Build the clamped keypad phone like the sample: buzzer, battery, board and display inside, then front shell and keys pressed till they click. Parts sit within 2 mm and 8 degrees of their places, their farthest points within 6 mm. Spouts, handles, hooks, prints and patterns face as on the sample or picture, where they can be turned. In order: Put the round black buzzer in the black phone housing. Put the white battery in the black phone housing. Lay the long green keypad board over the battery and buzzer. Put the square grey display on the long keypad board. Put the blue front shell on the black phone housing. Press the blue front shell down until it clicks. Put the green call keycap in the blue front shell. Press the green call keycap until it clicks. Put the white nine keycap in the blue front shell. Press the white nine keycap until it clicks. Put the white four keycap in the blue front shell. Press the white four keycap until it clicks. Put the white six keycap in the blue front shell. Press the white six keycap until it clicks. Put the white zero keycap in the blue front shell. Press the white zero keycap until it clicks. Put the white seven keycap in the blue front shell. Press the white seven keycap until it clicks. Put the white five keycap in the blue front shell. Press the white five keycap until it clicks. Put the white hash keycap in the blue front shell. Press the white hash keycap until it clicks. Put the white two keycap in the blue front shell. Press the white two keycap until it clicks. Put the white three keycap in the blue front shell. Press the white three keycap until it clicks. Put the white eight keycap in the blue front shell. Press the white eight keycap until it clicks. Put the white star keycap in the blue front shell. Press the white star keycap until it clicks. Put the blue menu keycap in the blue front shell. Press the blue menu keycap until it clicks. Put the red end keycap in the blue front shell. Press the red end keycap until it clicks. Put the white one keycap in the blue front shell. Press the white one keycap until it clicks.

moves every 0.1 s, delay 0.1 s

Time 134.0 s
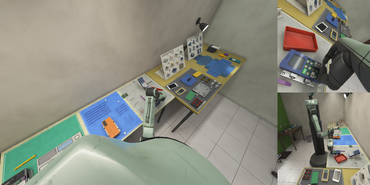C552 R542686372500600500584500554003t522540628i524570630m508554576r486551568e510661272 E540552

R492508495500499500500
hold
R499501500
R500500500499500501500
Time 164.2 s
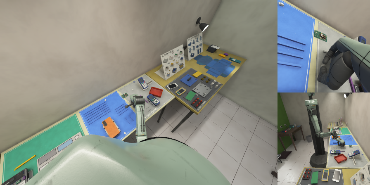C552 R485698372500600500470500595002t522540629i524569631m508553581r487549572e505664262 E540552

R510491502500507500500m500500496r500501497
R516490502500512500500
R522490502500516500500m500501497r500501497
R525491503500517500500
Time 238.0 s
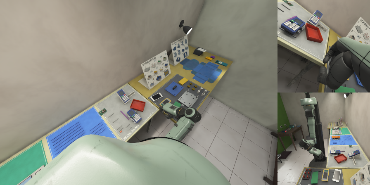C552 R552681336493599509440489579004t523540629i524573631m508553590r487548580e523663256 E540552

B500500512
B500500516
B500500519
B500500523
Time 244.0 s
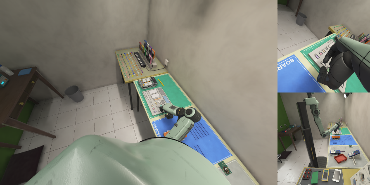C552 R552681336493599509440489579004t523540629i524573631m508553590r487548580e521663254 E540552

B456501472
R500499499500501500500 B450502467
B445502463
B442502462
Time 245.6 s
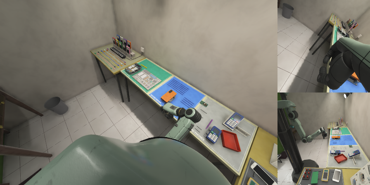C552 R553681337493599509441489580004t523540629i524573631m508553590r487548580e523664257 E540552

hold
hold
hold
hold
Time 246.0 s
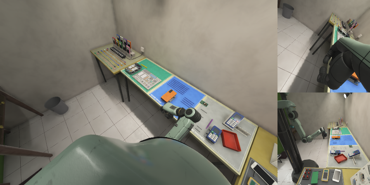C552 R552681337493599509441489580004t523540629i524573631m508553590r487548580e522663256 E540552

hold
hold
hold
hold
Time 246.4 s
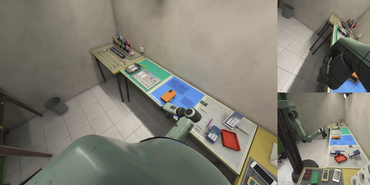C552 R552681337493599509441489580004t523540629i524573631m508553590r487548580e522663256 E540552

R504500499t500498499i500503499 B500500500
R510501499
R517503499499500499500
R524504498
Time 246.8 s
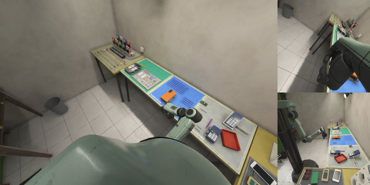C552 R556681336493599509440489580007t523538628i524575630m508553590r487548580e525663257 E540552

R532505498499500499500
R538506497498501499500
R544507496498501498500
R548508496498501498500
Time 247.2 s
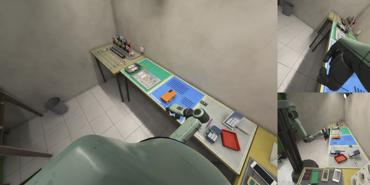C552 R570684335495600506441492580008t523538628i524576630m508553590r487548580e534660262 E540552

R550508496498501498500
R550508496498500498500
R549508496498500498500
R548507496498501497500
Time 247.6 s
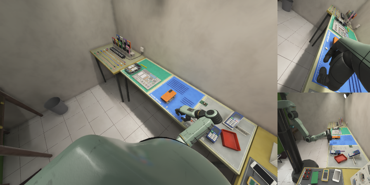C552 R592688333496600504441495581008t523538628i524576630m508553590r487548580e548654266 E540552

R545507496498501497500
R540508496
R533510497499500498500
R525510498499500498500
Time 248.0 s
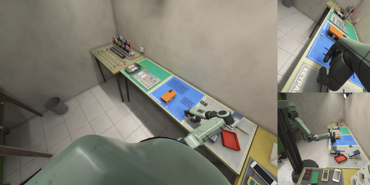C552 R612692331498600501442498581008t523538628i524576630m508553590r487548580e561646269 E540552

R515509499499501498500
R508507500
R503504500
hold
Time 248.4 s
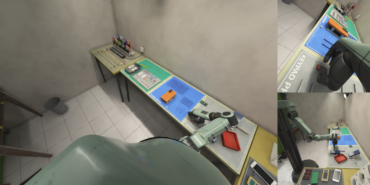C552 R618695331500600500442500582008t523538628i524576630m508553590r487548580e564644270 E540552

hold
hold
R498502499
R496505498500499500500
R495507498
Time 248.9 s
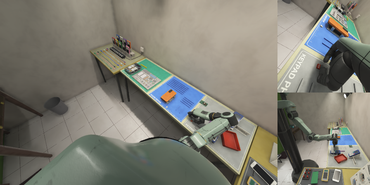C552 R617696331500600500442500581008t523538628i524576630m508553590r487548580e563644270 E540552

R495506498
R497505498
R500504499
R501503500
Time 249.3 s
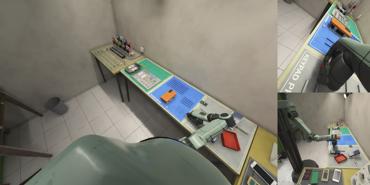C552 R616699330500600500441500581008t523538628i524576630m508553590r487548580e561645269 E540552

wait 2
Rt500501500i500499500
Rt500502500
Rt500504499i500497499m500500497r500500497
R500501500t500502500i500498500m500499500r501500500
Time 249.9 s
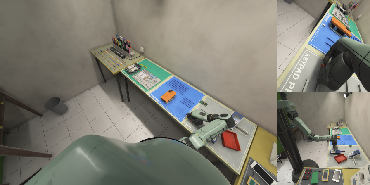C552 R616699330500600500441500581006t523539628i524575630m508553590r487548580e562645269 E540552

Rt499503501i500496501m500500501r500500501
Ri500496501
Rt500503500i501495500
Rt500499500i500499500
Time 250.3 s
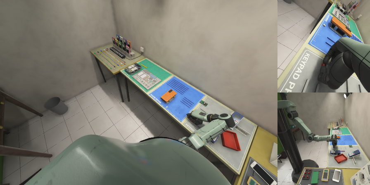C552 R616700330500600500441500581001t522542629i524571631m508553590r487548580e562645269 E540552

Rt501501498i501498498m500500499r500500499
Rt501504497i501496497m500499496r500500496
hold
Rm500500496r500500496
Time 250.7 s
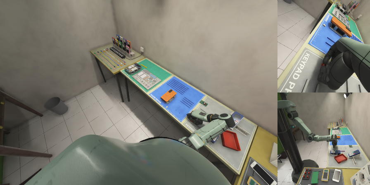C552 R616700330500600500441500581001t523541628i525570630m508552587r487549577e562645269 E540552

R500499500m500500496r500500497
R500496500m500500496r500500497
R500493500m500500496r500500497
R501492499500503500500m500500496r500501497
